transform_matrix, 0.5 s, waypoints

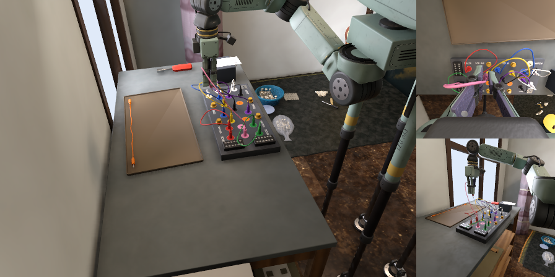R 650 -145 218, 2 0 -100, 0 -100 0, 10. Base. Camera 782 781 728, -10 -77 -63, -98 17 -5
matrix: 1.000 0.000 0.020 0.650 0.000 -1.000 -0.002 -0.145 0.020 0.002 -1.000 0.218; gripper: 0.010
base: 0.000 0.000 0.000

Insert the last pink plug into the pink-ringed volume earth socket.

matrix: 0.996 -0.003 0.089 0.576 -0.002 -1.000 -0.005 -0.125 0.089 0.005 -0.996 0.242; gripper: 0.005
